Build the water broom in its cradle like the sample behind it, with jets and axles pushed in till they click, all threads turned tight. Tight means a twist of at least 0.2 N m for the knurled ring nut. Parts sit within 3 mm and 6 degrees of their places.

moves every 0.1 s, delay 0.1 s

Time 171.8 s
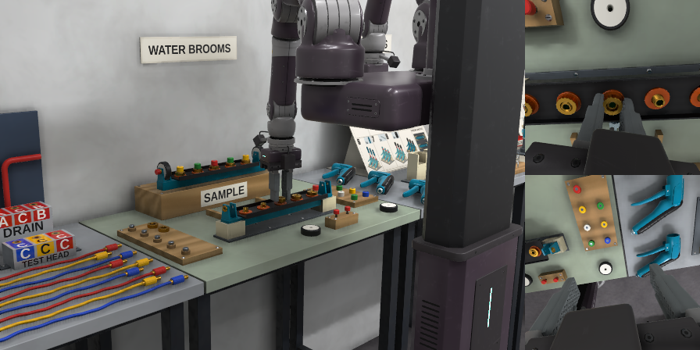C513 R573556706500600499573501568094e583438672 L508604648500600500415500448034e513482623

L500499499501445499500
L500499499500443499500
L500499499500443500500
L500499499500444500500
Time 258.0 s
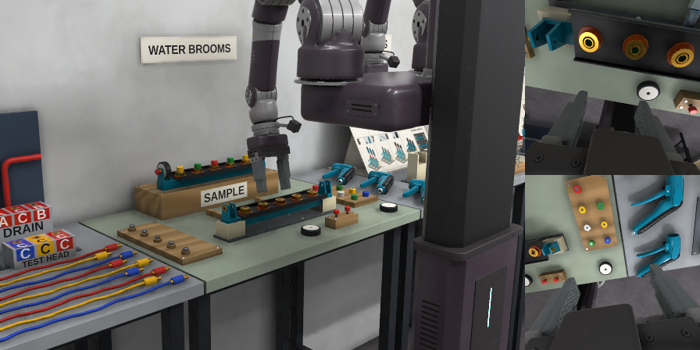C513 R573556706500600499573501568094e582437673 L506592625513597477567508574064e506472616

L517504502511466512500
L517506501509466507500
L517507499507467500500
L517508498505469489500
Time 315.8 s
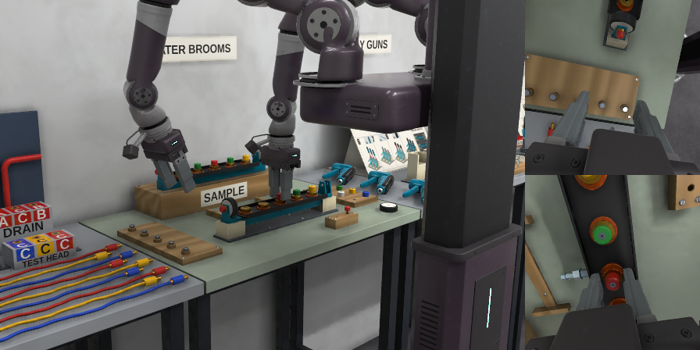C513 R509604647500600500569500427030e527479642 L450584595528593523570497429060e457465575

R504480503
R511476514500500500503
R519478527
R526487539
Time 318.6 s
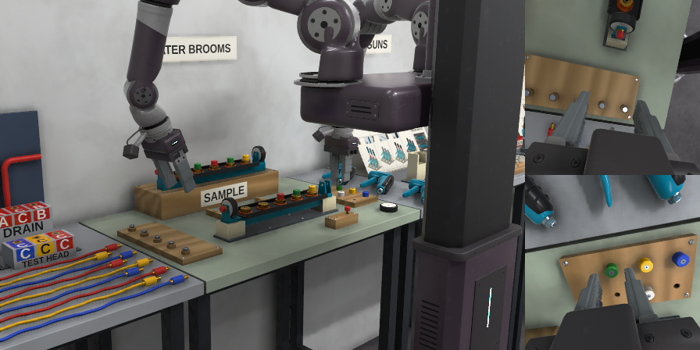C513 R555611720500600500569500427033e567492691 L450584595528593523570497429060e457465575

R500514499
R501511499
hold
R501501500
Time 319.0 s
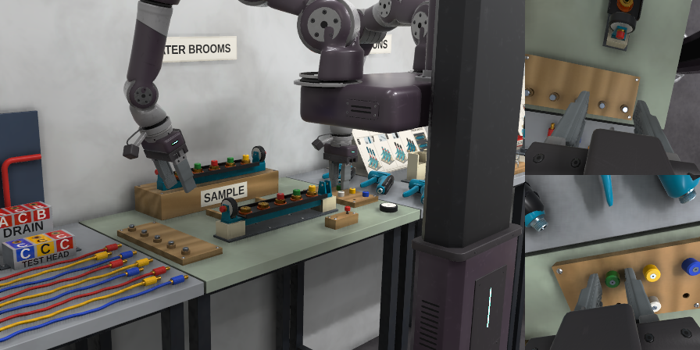C513 R555617720500600500569500427033e567497691 L450584595528593523570497429060e457465575

hold
R500499499500500500468
hold
hold
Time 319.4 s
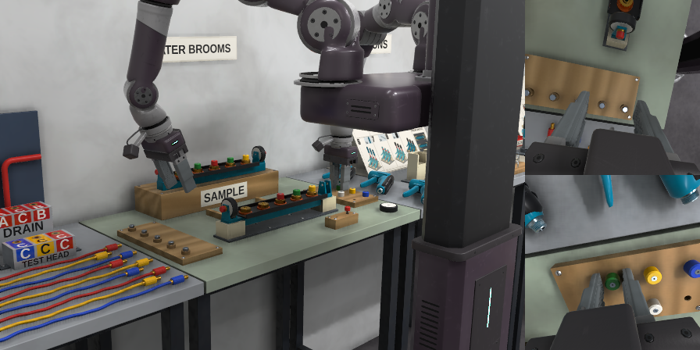C513 R555617720500600500569500427018e567497691 L450584595528593523570497429060e457465575

hold
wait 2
R501490500
R499480498
R492473487
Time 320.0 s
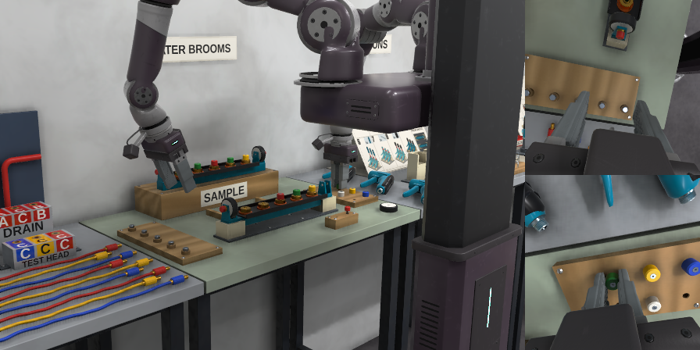C513 R555613720500600500569500427018e567493691 L450584595528593523570497429060e457465575

R484473473
R475478462
R469485455
R467489451
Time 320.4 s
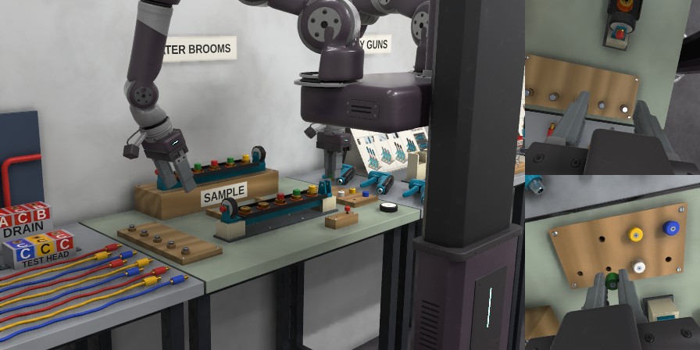C513 R545604706501600501569500427018e558482684 L450584595528593523570497429060e457465575

R468490451499500501500
R468491451
R468490451
R468490450
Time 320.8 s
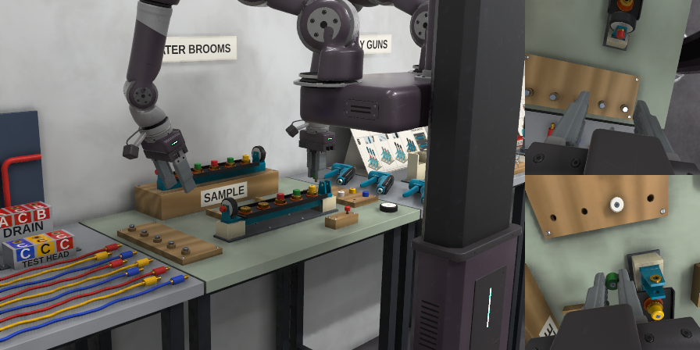C513 R532600686500600501568500427018e546476671 L450584595528593523570497428060e457465575

R467490451
R467490451
R468489450
R468489450
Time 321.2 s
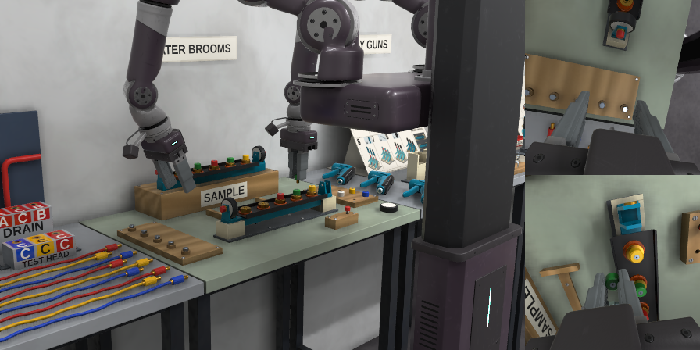C513 R518596666501600501568500427018e536472656 L450584595528593523570497428060e457465575

R468490450
R468490451
R469492452
R473502458
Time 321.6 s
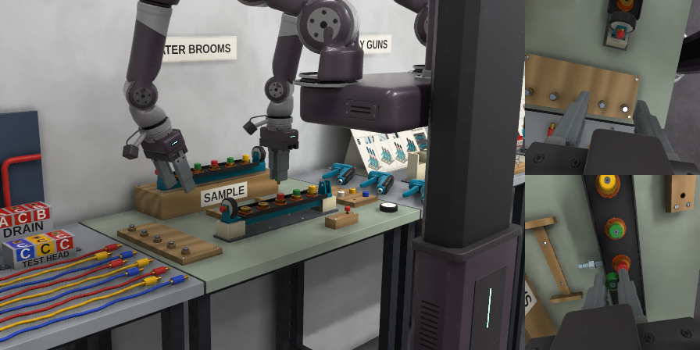C513 R505592646501600501569500427018e529470639 L450584595528593523570497429060e457465575

R479514467
R488521481
R495520492499500501500
R499512498
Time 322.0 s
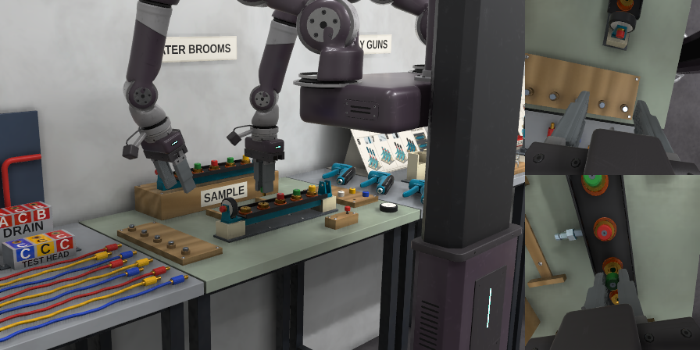C513 R498599637501600500569500427018e525478633 L449584595528593523570497429060e457465575

R501504499
hold
hold
hold
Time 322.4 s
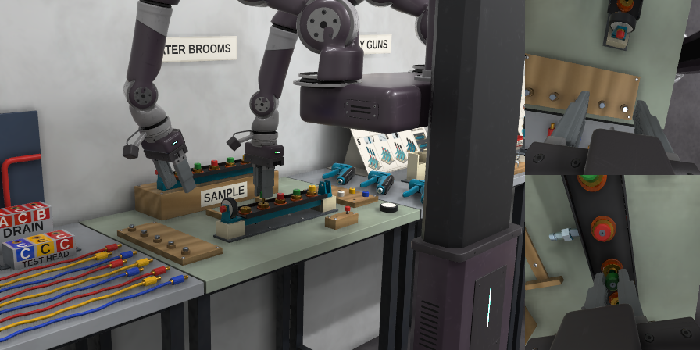C513 R498601637500600500568500427018e524479633 L450584595528593523570497429060e457465575

R501501501
R502503501
R502505501
R501505500
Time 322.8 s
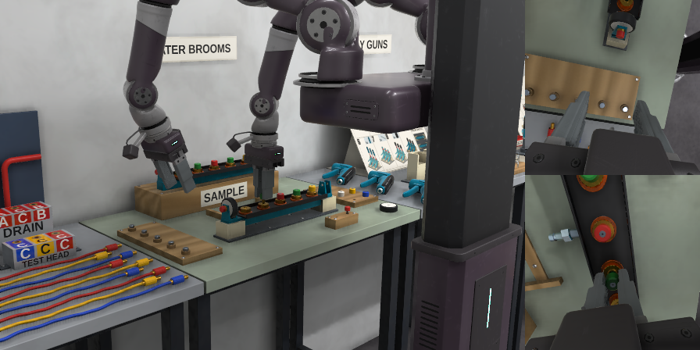C513 R498602637501600500568500427018e524480633 L450584595528593523570497429060e457465575

R501504500
R501505500
R501504500
R501504500
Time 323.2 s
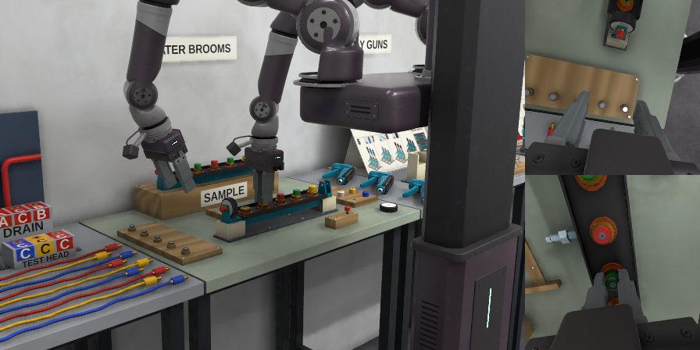C513 R498604637500600500568500427018e524482633 L450584595528593523570497429060e457465575

R502505500
R502507500
R502509500
R502511500
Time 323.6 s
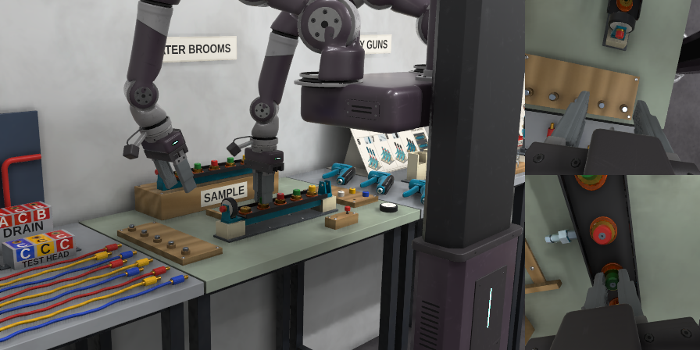C513 R498604637500600500568500427018e524482633 L450584595528593523570497429060e457466575

R500500500
R501499500
hold
hold
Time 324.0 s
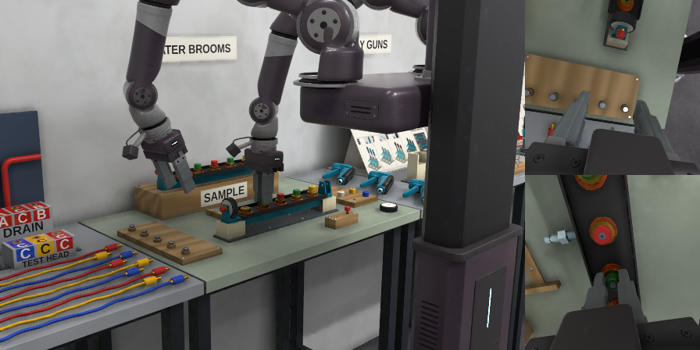C513 R498604637501600500569500427018e524482633 L449584595528593523570497428060e457466575

hold
hold
R502498500
hold
hold
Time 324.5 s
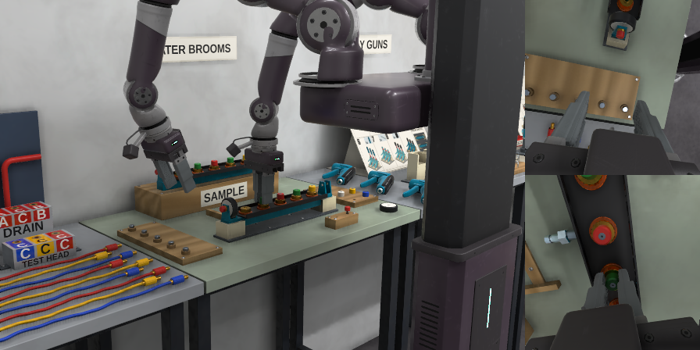C513 R498604637500600500569500427018e524482633 L449584595528593523570497429060e457465575

hold
hold
R502498500500500500512
hold
hold
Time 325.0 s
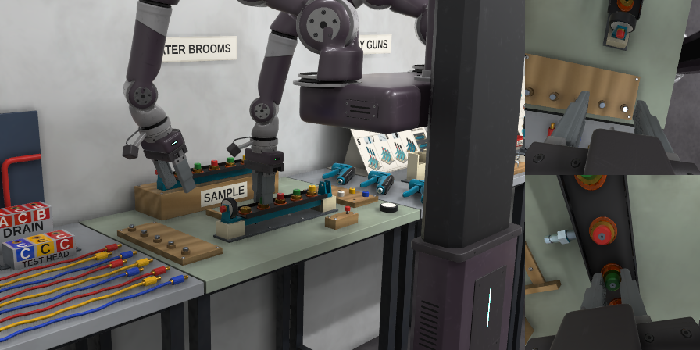C513 R498604637500600500569500427030e524482633 L450584595528593523570497429060e457465575

R501499500
R501494500
R501485500
R507478506
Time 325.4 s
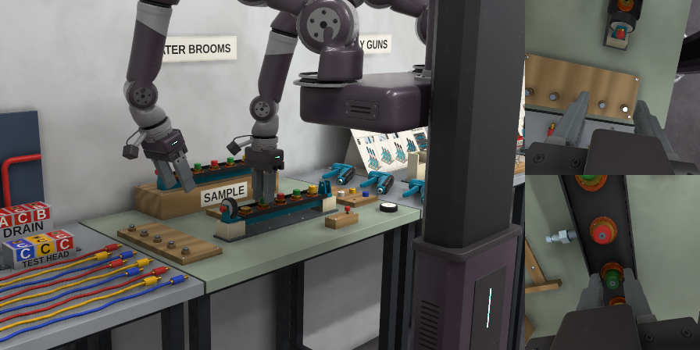C513 R498601637500600500568500427030e524479633 L449584595528593523570497428060e457465575

R517476518500500500503
R527482530 L502499500
R535492538
R538499542
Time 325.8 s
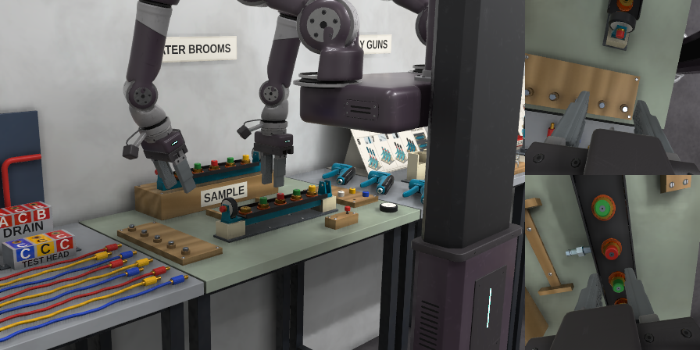C513 R508594648500600500568500427033e530471641 L450584595528593523570497429060e457466575

R540502543
R540502543
R540502543
R540502543
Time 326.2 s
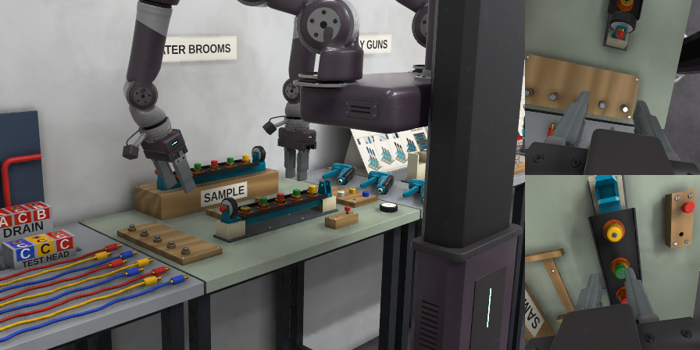C513 R523595666500600499568500427033e538470657 L450584595528593523570497429060e457466575

R541503543
R541502544
R540502544
R540502544
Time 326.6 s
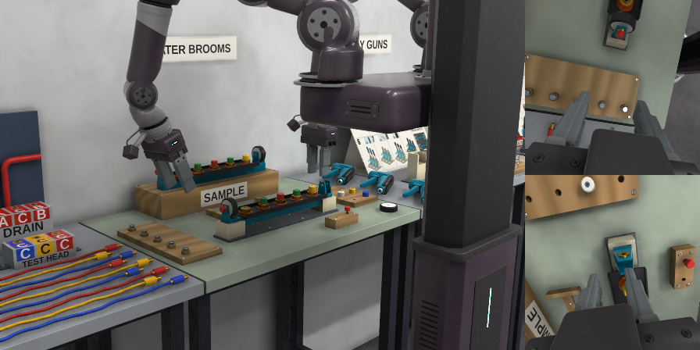C513 R539596683500600499568500427033e551471672 L450584595528593523570497429060e457466575

R541502543501500499500
R541502543
R540503543
R536509539
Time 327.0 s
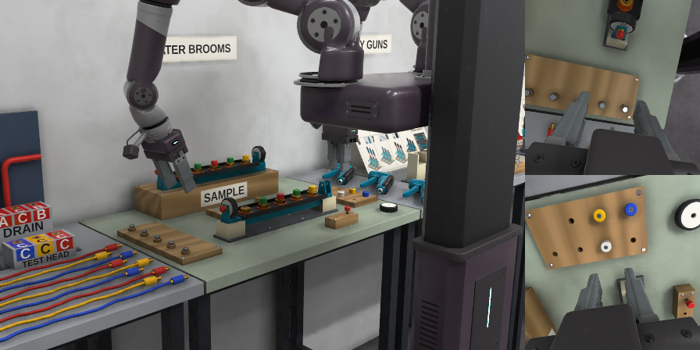C513 R555597701500600499568499427033e565473683 L450584595528593523570497429060e457466575

R529519531
R519524519
R509523510
R503517503
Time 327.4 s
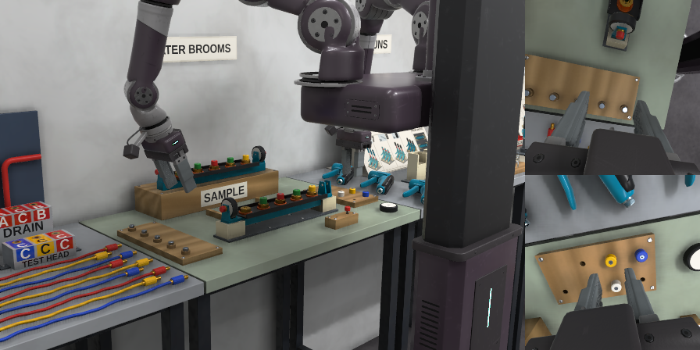C513 R563606710500600499568499427033e571482689 L450584595528593523570497429060e457466575

hold
R501501499
hold
hold
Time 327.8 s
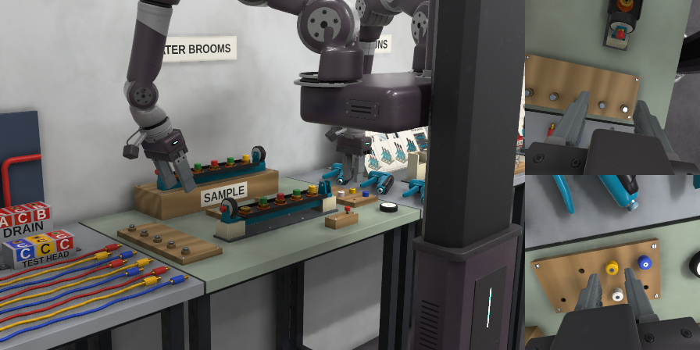C513 R564608710500600500568500427033e571484690 L450584595528593523570497429060e457466575

R501505500
R500511500
R500515500
R500515500
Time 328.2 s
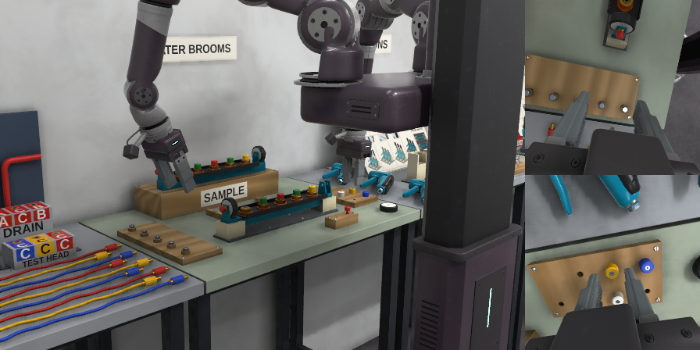C513 R563612710500600500568499427033e571488690 L450584595528593523570497429060e457466575

R501514500
R501511499
R501506500
hold
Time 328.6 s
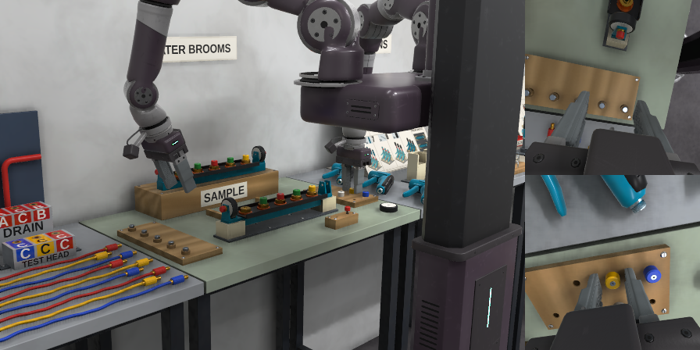C513 R563617710500600500568499427033e571493691 L450584595528593523570497429060e457466575

hold
R501499499501500500468
hold
hold
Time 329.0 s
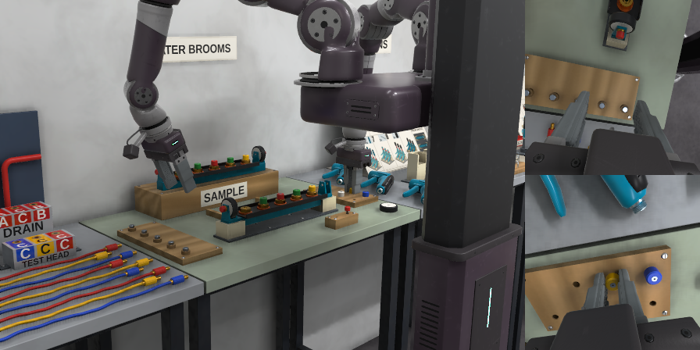C513 R563617710500600501568500427018e571493690 L450584595528593523570497429060e457466575

hold
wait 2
R500490499
R500479499
R500465499
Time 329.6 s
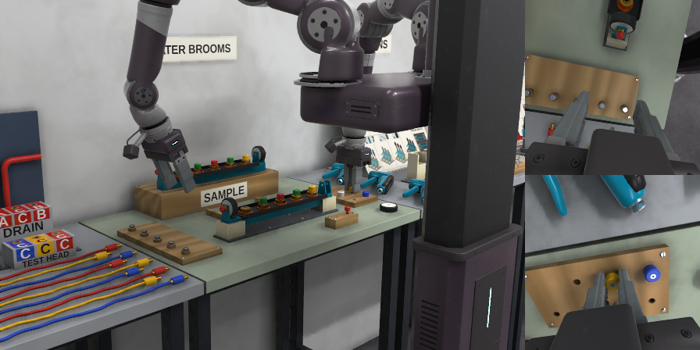C513 R563613711500600501568500427018e571489690 L450584595528593523570497429060e457466575

R499455496
R491452488499500500500
R481457479
R471472469
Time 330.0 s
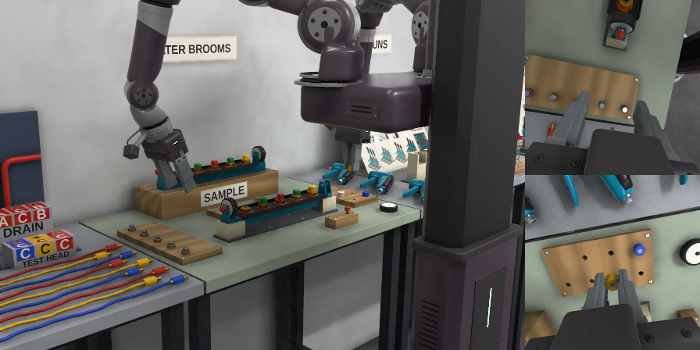C513 R560595706500600501568500427018e569472685 L450584595528593523570497429060e457466575

R465487461
R462497457
R462500457
R462502457
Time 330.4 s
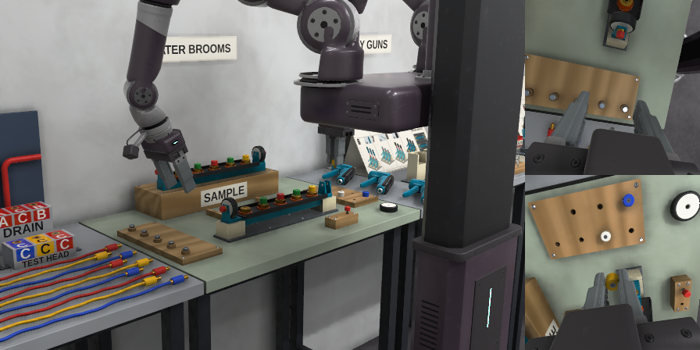C513 R544592690501600501568500427018e556467674 L450584595528593523570497429060e457466575

R462501456
R462502456499500501500
R462502456
R462502456
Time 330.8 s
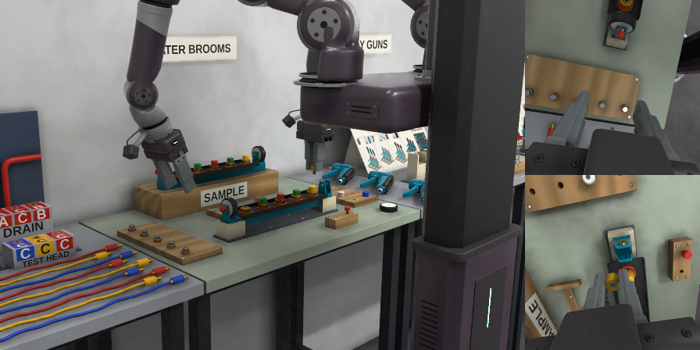C513 R529593672501600501568500427018e543468661 L450584595528593523570497429060e457466575

R462501456
R462501456
R462501456
R462501457499500501500
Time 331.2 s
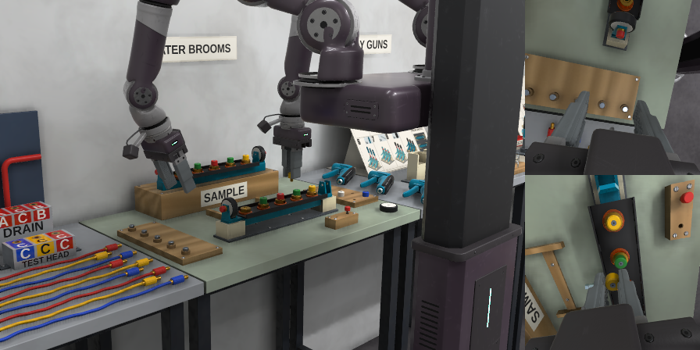C513 R513593655501600501568500427018e533470646 L450584595528593523570497429060e457466575

R461501457
R463501457
R463502457
R465505459
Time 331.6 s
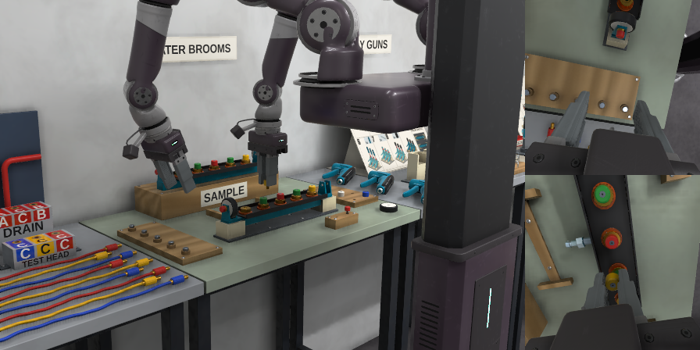C513 R497594638501600501568500427018e526474632 L450584595528593523570497429060e457465575

R469509464
R480513476
R491515489
R498511497
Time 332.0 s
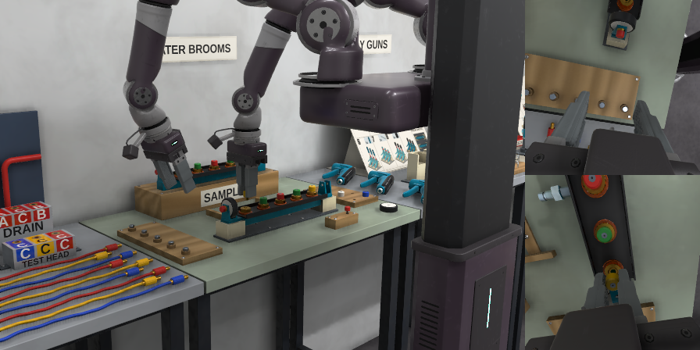C513 R488599627501600500568500427018e522482625 L449584595528593523570497429060e457465575

hold
hold
hold
hold
R501501499
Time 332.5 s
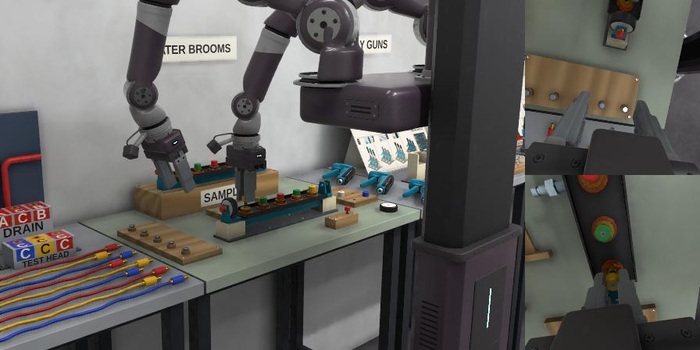C513 R487601627501600500568500427018e522483625 L450584595528593523570497429060e457465575

R501503499
R501504499
R501504499
R501504500
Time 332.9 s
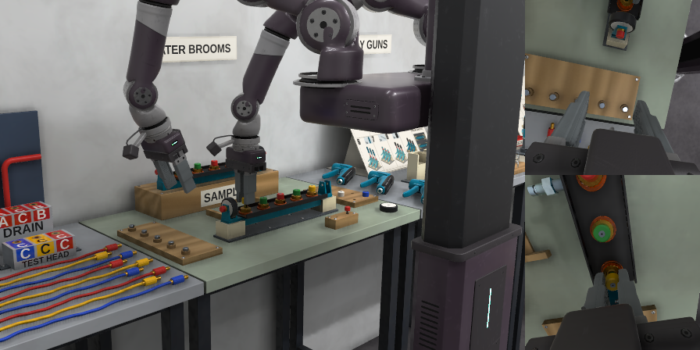C513 R487602627501600500568500427018e522484625 L450584595528593523570497429060e457465575

R501505500
R501507499
R501506499
R501504499
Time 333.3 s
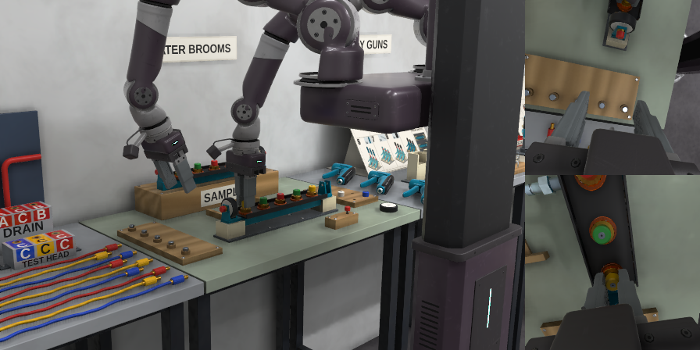C513 R487604627501600501568500427018e522486625 L450584595528593523570497429060e457466575

R501506499
R501508500
R502510499
R501511499
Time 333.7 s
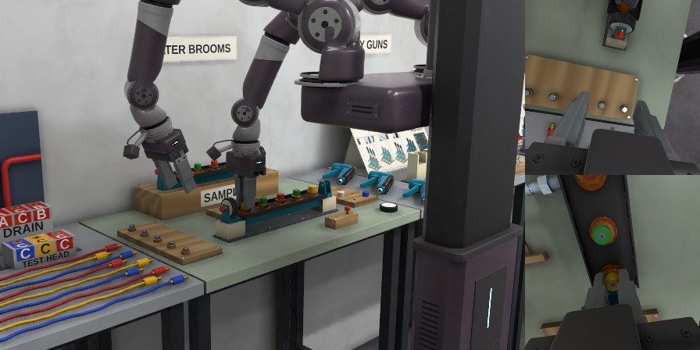C513 R487604627501600500568500427018e522487625 L450584595528593523570497428060e457466575

R500500500
R501499500
hold
hold
